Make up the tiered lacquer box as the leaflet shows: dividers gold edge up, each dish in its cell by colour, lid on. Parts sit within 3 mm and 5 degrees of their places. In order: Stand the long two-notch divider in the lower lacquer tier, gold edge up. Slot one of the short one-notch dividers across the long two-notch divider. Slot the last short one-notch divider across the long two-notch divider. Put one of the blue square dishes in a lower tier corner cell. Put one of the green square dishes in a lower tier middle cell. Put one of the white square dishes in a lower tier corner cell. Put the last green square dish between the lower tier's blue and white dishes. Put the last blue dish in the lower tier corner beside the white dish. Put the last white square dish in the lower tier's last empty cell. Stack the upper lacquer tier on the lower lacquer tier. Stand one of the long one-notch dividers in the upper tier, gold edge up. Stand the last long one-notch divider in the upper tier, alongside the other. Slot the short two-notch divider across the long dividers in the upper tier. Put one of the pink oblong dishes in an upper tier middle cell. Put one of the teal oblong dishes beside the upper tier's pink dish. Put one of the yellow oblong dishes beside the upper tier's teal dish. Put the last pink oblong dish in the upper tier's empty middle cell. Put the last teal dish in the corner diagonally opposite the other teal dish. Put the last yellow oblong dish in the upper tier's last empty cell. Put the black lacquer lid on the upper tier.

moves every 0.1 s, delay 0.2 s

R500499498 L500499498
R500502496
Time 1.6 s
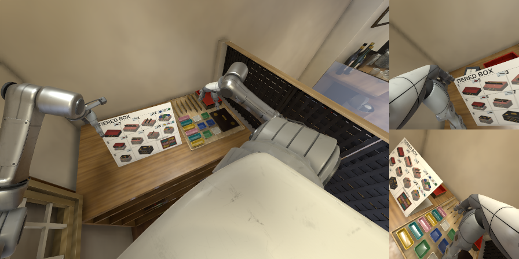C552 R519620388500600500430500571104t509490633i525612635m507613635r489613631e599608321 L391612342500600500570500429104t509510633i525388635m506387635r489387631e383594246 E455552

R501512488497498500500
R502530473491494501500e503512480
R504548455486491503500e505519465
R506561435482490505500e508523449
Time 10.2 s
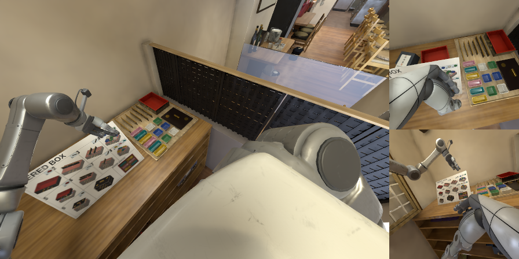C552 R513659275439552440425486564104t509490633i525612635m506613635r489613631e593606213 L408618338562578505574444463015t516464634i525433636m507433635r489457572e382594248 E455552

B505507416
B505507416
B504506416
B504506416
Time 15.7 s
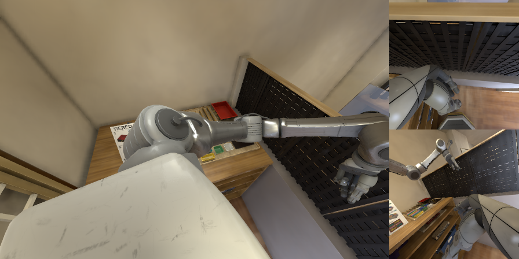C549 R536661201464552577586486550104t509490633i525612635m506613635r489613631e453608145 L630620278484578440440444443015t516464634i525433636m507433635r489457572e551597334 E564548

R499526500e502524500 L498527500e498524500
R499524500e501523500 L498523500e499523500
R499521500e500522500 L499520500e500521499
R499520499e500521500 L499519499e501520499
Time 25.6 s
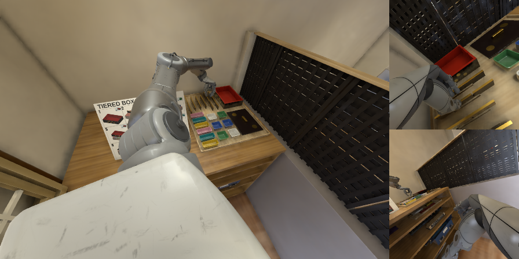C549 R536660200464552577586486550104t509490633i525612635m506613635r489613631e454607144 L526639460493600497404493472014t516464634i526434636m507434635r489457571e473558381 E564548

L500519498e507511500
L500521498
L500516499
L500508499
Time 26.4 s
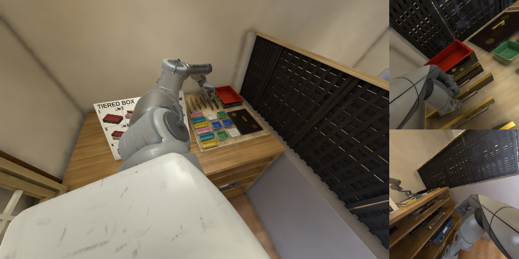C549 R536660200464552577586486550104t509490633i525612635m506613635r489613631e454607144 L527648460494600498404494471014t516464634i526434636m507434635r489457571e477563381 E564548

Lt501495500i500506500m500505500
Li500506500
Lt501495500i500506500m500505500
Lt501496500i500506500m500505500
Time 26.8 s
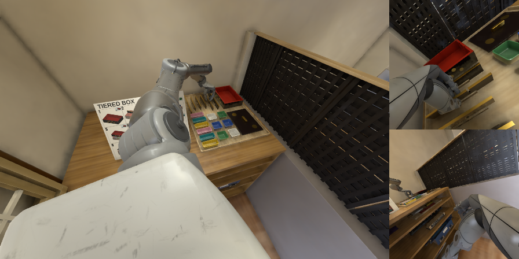C549 R536660200464552577586486550104t509490633i525612635m506613635r489613631e454607144 L526648460494600498404494471006t517461634i526439636m507438635r489457571e477563381 E564548

Lt501496500m500505500
Lt500499500i499503499m500503500
Lt501490496i498506497m500502498r500500499
Lt502482493i497509496m499505496r500500497
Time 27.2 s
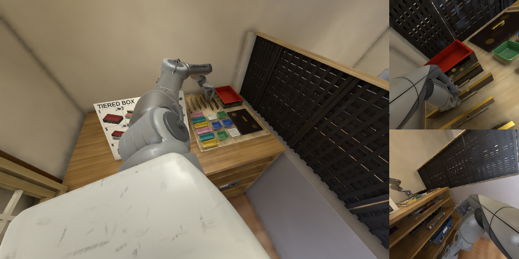C549 R536660200464552577586486550104t509490633i525612635m506613635r489613631e454607144 L526648460494600498404494471002t517460635i526443637m507442636r489457571e477563381 E564548

Lt503476490i497511495m499508495
Lt502479491i497512495r500500497
Lt502479492r500500497
Lt502480492r500500497
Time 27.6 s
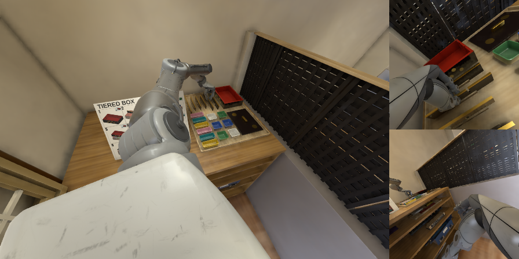C549 R536660200464552577586486550104t509490633i525612635m506613635r489613631e454607144 L526648460494600498404494471000t517457634i526443636m506442635r489457568e477563381 E564548

Lt502480492r500500497
Lt502480492r500499497
L499497498t502480492r500499497
L499490498t502480492r500499497
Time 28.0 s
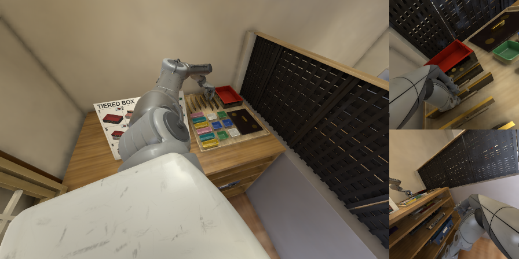C549 R536660200464552577586486550104t509490633i525612635m506613635r489613631e454607144 L526648460494600498404494471000t517457634i526443636m506442635r489456564e477563381 E564548

L499481498t501480492r500499498
L499473499t501480492
L500471498t501480492r500498499
L501480498t501480492
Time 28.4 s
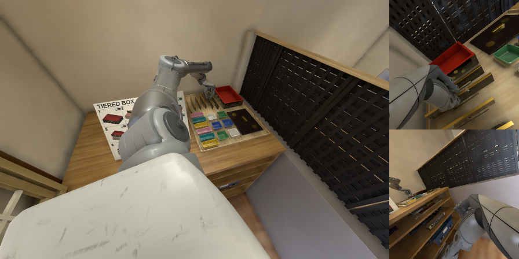C549 R536660200464552577586486550104t509490633i525612635m506613635r489613631e454607144 L526642460494600498404493471000t517457634i526443636m506442635r489455561e473558381 E564548

Lt501480492
Lt501480492
Lt501480492
L498497498500501500500t501480492
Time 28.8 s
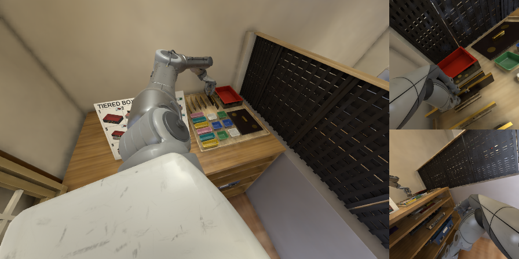C549 R536660200464552577586486550104t509490633i525612635m506613635r489613631e454607144 L527637460494600498404494471000t517457634i526443636m506442635r489453560e472555381 E564548

L490491494500505500500t501480492
L481485491500509500500t501480492
L470486488500513499500t501480492
L462490484500517499500t501480492e479490498
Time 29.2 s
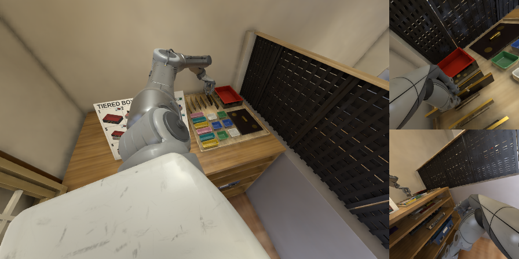C549 R536660200464552577586486550104t509490633i525612635m506613635r489613631e454607144 L522634458494600499403493478000t517457634i526443636m506442635r489453560e468553381 E564548

L460493483500519499500t501480492e482492498
L460495483499519500500t501480492e485497497
L461497484499519500500t501480492e489499496
L462498484499519499500t500480492
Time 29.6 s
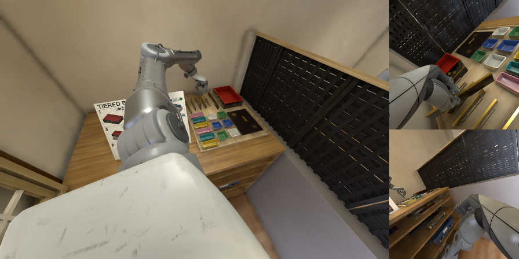C549 R536660200464552577586486550104t509490633i525612635m506613635r489613631e454607144 L506632452494600501400494505000t517457634i526443636m506442635r489453560e459549379 E564548

L462499484499519500500t500480492
L463499484499519500500t500480492
L463498485498519500500t500480492
L463499485498519500500t500480492
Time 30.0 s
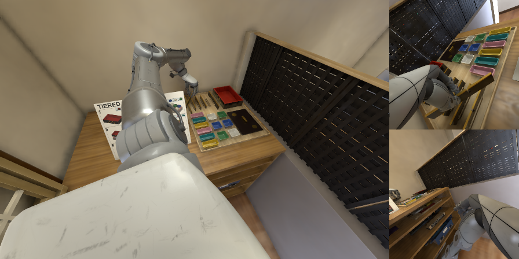C549 R536660200464552577586486550104t509490633i525612635m506613635r489613631e454607144 L490632446496600502406495533000t517457634i526443636m506442635r489453560e454549378 E564548

L464499484499519500500t500480492
L464499484499519500500t500480492
L463499484499519500500t500480492
L463499484499519500500t500480492
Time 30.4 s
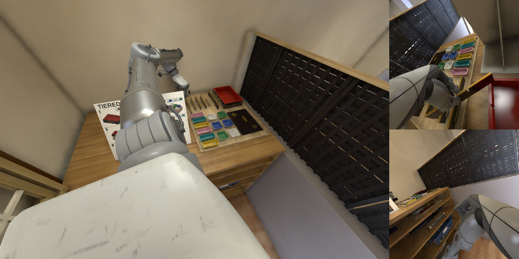C549 R536660200464552577586486550104t509490633i525612635m506613635r489613631e454607144 L474632440497600502419496558000t517457634i526443636m506442635r489453560e451549377 E564548

L462499484499519501500t500480492
L461499484499519501500t500480492e497500499
L461499483499518501500t500480492
L461499483499518501500t500480492
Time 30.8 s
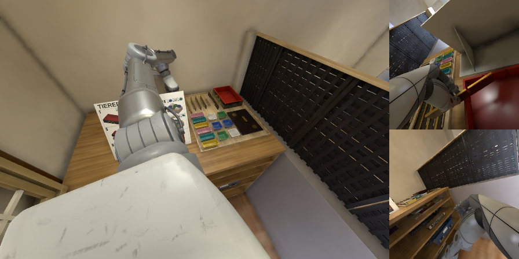C549 R536660200464552577586486550104t509490633i525612635m506613635r489613631e454607144 L458632434498600503438497579000t517457634i526443636m506442635r489453560e448549376 E564548

L462500484499517500500t500480492
L466502485499515500500t500480492
L474506488499511501500t499480492
L484509492499507501500t499480492
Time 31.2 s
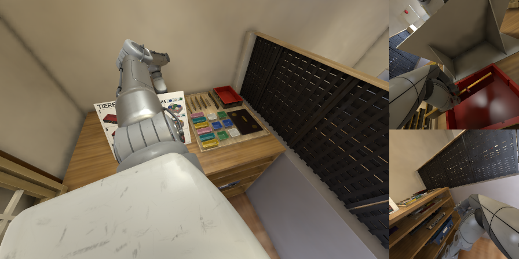C549 R536660200464552577586486550104t509490633i525612635m506613635r489613631e454607144 L442632428500600502460498591000t517457634i526443636m506442635r489453560e444547374 E564548

L493507496500504501500t499480492
L498502498t499480492
Lt499480492
Lt499480492
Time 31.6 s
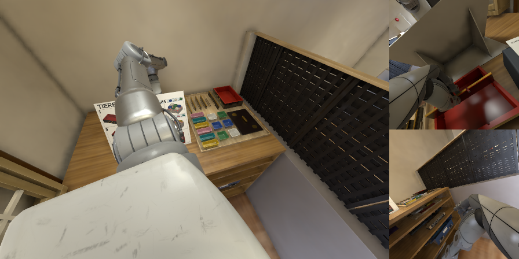C549 R536660200464552577586486550104t509490633i525612635m506613635r489613631e454607144 L437635426499600502466498594000t517457634i526443636m506442635r489453560e443548374 E564548

Lt499480492
Lt499480492
L501499499t499480492
L502499500t499480492
Lt499480492
Lt499480492
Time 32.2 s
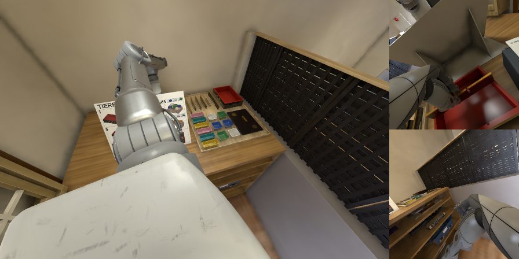C549 R536660200464552577586486550104t509490633i525612635m506613635r489613631e454607144 L437635426499600502466498594000t517457634i526443636m506442635r489453560e443548374 E564548

Lt499480492
Lt499480492
L501500497499500500500t499480492
L502501496498500500500t499480492
L502504496t498480492
L501506497t498480492
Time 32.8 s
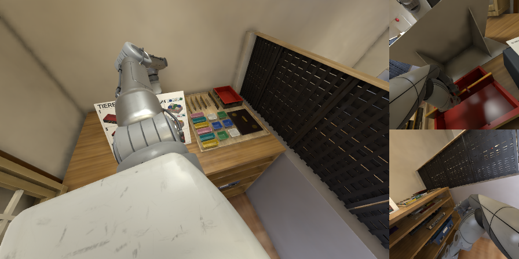C549 R536660200464552577586486550104t509490633i525612635m506613635r489613631e454607144 L437636426499600500466499594000t517457634i526443636m506442635r489453560e444549374 E564548

L501508498t498480492
L501508499t498480492
L500506499t498480492
L500502499t498480492
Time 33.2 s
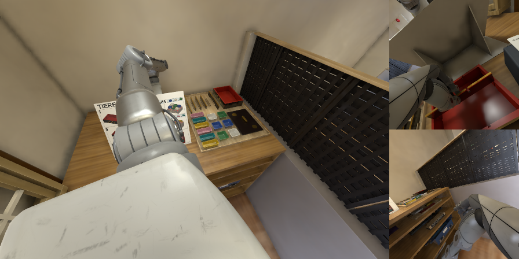C549 R536660200464552577586486550104t509490633i525612635m506613635r489613631e454607144 L438640425499600500466500594000t517457634i526443636m506442635r489453560e444552375 E564548

Lt498480492
L499499498500501500500t498480492
Lt498480492
Lt498480492
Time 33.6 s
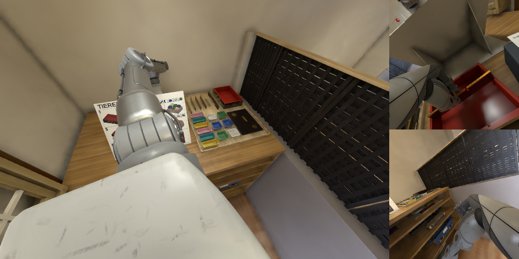C549 R536660200464552577586486550104t509490633i525612635m506613635r489613631e454607144 L438640425499600500466500594000t517457634i526443636m506442635r489453560e444553375 E564548

L500497499t498480492
L500493499t498480492
L500489498t498480492
L500486498t498480492
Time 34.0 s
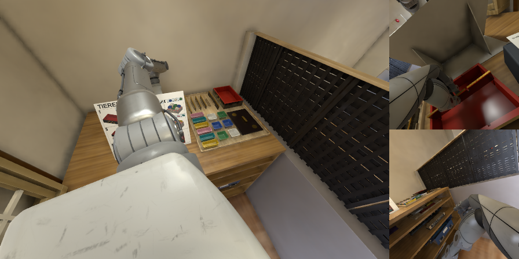C549 R536660200464552577586486550104t509490633i525612635m506613635r489613631e454607144 L438639425499600500467500594000t517457634i526443636m506442635r489453560e444552375 E564548

L500488498t498480492
Lt497480492
L501498499t497480492
Lt497480492
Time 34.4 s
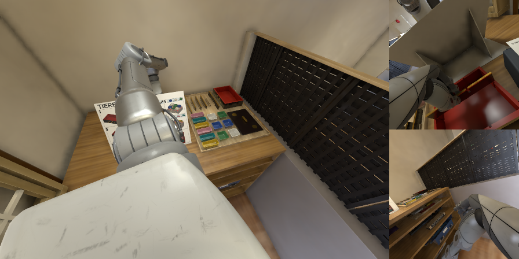C549 R536660200464552577586486550104t509490633i525612635m506613635r489613631e454607144 L437635425499600500467500594000t517457634i526443636m506442635r489453560e443549374 E564548

Lt497480492
L501500499500499499500t497480492
L501501499500499498500t497480492
L501503499500499498500t497480492
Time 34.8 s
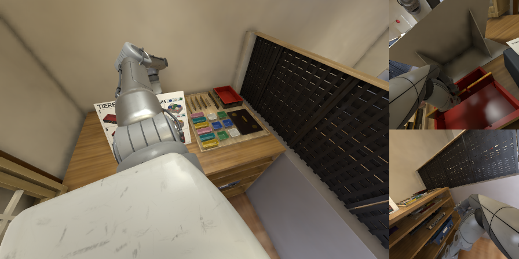C549 R536660200464552577586486550104t509490633i525612635m506613635r489613631e454607144 L438636425499600500466500594000t517457634i526443636m506442635r489453560e443549374 E564548

L501506499t497480492
L501509499t497480492
L501509499t497480492
L501506499t497480492
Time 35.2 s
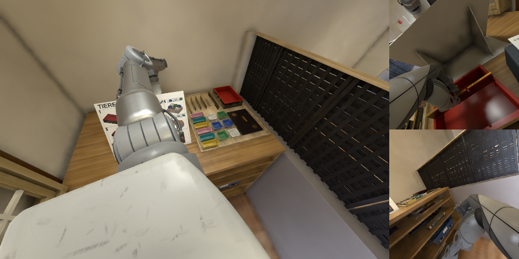C549 R536660200464552577586486550104t509490633i525612635m506613635r489613631e454607144 L438639425501600499465501594000t517457634i526443636m506442635r489453560e444553375 E564548

Lt497480492
Lt497480492
Lt497480492
Lt497480492
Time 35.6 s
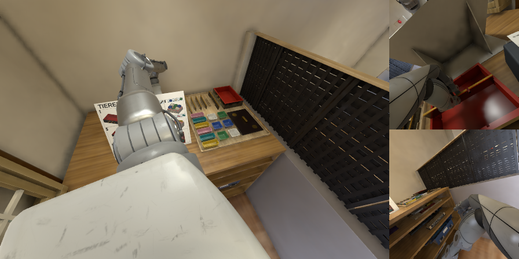C549 R536660200464552577586486550104t509490633i525612635m506613635r489613631e454607144 L438640425501600500465501594000t517457634i526443636m506442634r489453560e444554375 E564548

L502497499t497480492
L502493499t496480492
L502490499t496480492
L502488499t496480492
L501489499t496480492
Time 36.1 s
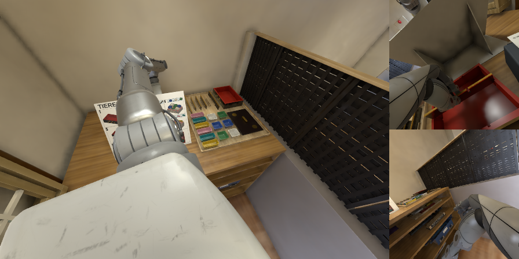C549 R536660200464552577586486550104t509490633i525612635m506613635r489613631e454607144 L438638425501600500465501594000t517457634i526443636m506442635r489453560e444552374 E564548

Lt496480492
Lt496480492
Lt496480492
Lt496480492
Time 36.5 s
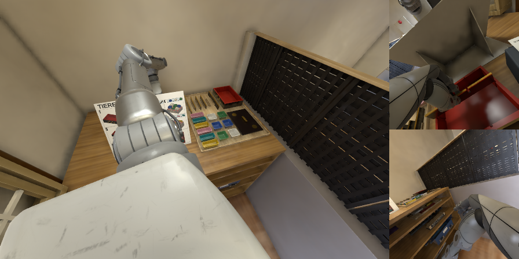C549 R536660200464552577586486550104t509490633i525612635m506613635r489613631e454607144 L438636426501600500465501594000t517457634i526443636m506442635r489453560e443550374 E564548

Lt496480492
L501500498500501502500t496480492
L500503498t496480492
L500506499t496480492
L500508499500500501500t496480492
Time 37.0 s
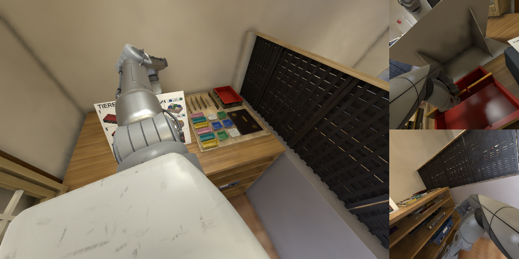C549 R536660200464552577586486550104t509490633i525612635m506613635r489613631e454607144 L438637425499600500466500594000t517457634i526443636m506442635r489453560e443551374 E564548

L501509498t496480492
L501506498t496480492
Lt495480492e505502502
Lt495480492
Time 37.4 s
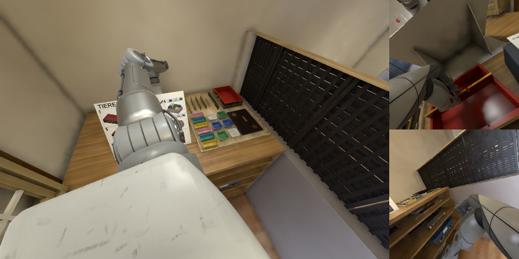C549 R536660200464552577586486550104t509490633i525612635m506613635r489613631e454607144 L438640425499600499466500594000t517457634i526443636m506442635r489453560e444554375 E564548

Lt495480492
Lt495480492
L500500499t495480492
L500501499t495480492
L501503499t495480492
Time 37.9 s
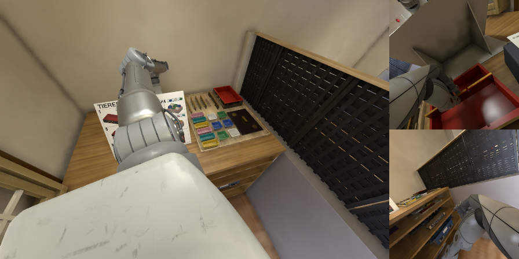C549 R536660200464552577586486550104t509490633i525612635m506613635r489613631e454607144 L438640425499600499466500594000t517457634i526443636m506442635r489453560e445554375 E564548

L501505499t495480492
L501507499t495480492
L500508499t495480492
L500508499501500500500t495480492m500507497
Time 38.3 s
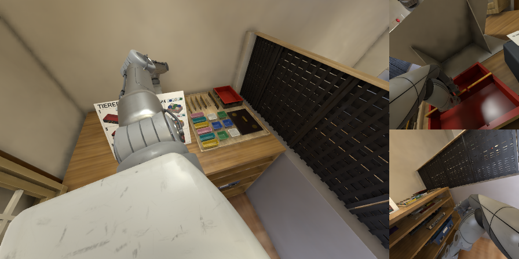C549 R536660200464552577586486550104t509490633i525612635m506613635r489613631e454607144 L438642426499600499466500594000t517457634i526443636m506442635r489453560e446555375 E564548

L501508499t495480492
L501507499t495480492
L501507499t495480491
L501505498t495480491
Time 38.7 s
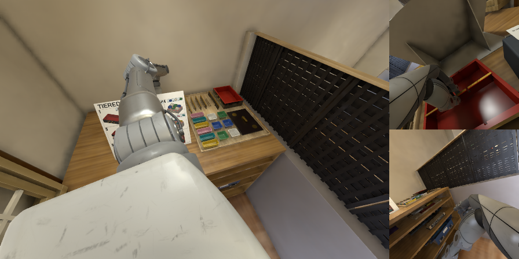C549 R536660200464552577586486550104t509490633i525612635m506613635r489613631e454607144 L438646426499600500466500594000t517457634i526443636m507442635r489453560e447560375 E564548

Lt495481492
L500499499t495481492
Lt495481492
Lt494481492
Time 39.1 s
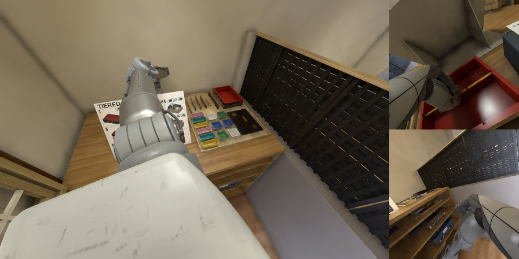C549 R536660200464552577586486550104t509490633i525612635m506613635r489613631e454607144 L438649425499600500466500594000t517457634i526443636m507442635r489453560e447561375 E564548

Lt499507500i500496501m500496500
Lt499506499i499496501
Li499496501m499495500
Lt499505500i500496501m500495500
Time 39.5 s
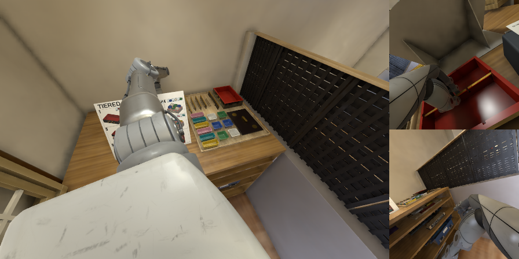C549 R536660200464552577586486550104t509490633i525612635m506613635r489613631e454607144 L438649426499600500466500594003t517460633i526442636m507441635r489453560e447562375 E564548

Lt500502501i500496500m500496500
Li500496500
Li500496500
Li500496500
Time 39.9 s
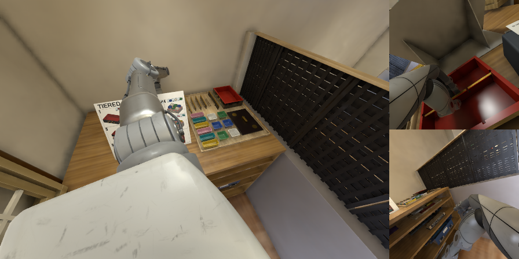C549 R536660200464552577586486550104t509490633i525612635m506613635r489613631e454607144 L438649426499600500466500594013t516465633i525437637m507435635r489453560e447561375 E564548

hold
Li500500499
hold
Li500502499
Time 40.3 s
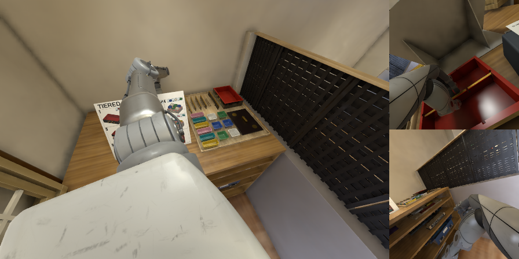C549 R536660200464552577586486550104t509490633i525612635m506613635r489613631e454607144 L438649426499600500466500594015t516465634i525433636m507434635r489453560e447561375 E564548

hold
L501492498t500498500i500503499m500501500r500503510
L501479499t500500501i500501500m500500501r500503511
L509471501t500499500i500501500m500501500
L524472506t500501500i500499500m500500501
L539479511m500500499
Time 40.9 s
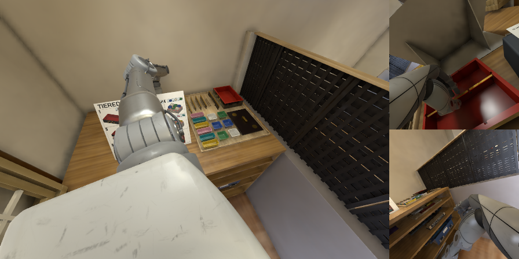C549 R536660200464552577586486550104t509490633i525612635m506613635r489613631e454607143 L438643426498600500466499594013t516464634i525436635m507435635r489456570e445554375 E564548

L548488514m500499500
L552494516
L553497516
L546498513500496500500
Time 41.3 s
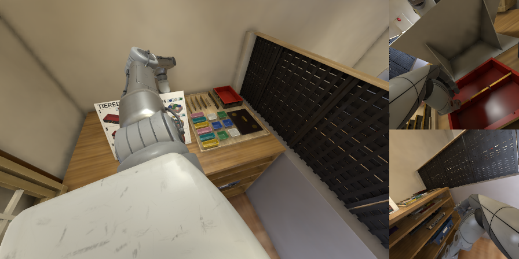C549 R536660200464552577586486550104t509490633i525612635m506613635r489613631e454607144 L455635431498600500466500594014t516465634i525435635m507434635r489456571e454555378 E564548

L532499508500490500500
L521499505501485499500e515504503
L514499503501482499500e502498501
L512499502501481499500
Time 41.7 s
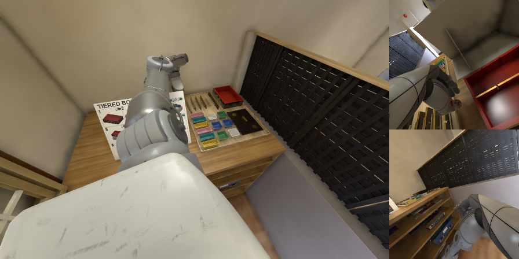C549 R536660200464552577586486550104t509490633i525612635m506613635r489613631e454607143 L473635437499600499457500590014t516465634i525435635m507434635r489456571e465561380 E564548

L511499502500481499500
L511498502500481499500
L511499502501481499500
L510499502501481500500
